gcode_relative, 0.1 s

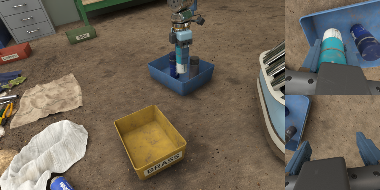R 539 -406 262, 0 0 -100, 0 -100 0, 94. L 543 -122 145, 0 1 -100, 54 -84 -1, 45. Camera 423 534 484, 36 -71 -61, -93 -34 -15

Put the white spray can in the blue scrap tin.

T2 G91 G1 X0.3 Y0.2 Z-16.9 A0.0 B0.0 C0.0 S38.8
